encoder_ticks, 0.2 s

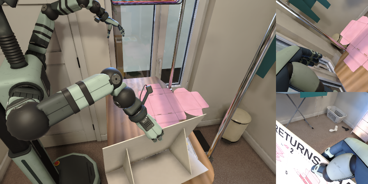R joints 154 61 38 95 77 8 22, 519 -482 1184, 45 21 -87, 20 -97 -14, 0, tips 13 34 104, 17 44 105, 4 42 104, -11 39 102. L joints 151 33 52 80 61 -26 -50, 569 225 1320, 7 -1 -100, -98 20 -8, 81, tips 13 10 103, 18 -89 104, 3 -89 105, -11 -90 102. Torso joints 808. Base. Camera 298 -802 1661, 31 73 -60, 92 -38 1
3797,2739,2480,3125,2930,2142,2302,0,13,34,104,17,44,105,4,42,104,-11,39,102,3765,2423,2645,2960,2739,1754,1474,81,13,10,103,18,-89,104,3,-89,105,-11,-90,102,808,0,0,2048

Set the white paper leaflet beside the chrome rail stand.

3785,2707,2443,3078,2926,2138,2352,0,12,61,89,16,26,96,4,37,101,-9,35,99,3764,2425,2645,2963,2738,1756,1474,81,13,10,103,18,-89,104,3,-89,105,-11,-90,102,809,0,0,2048
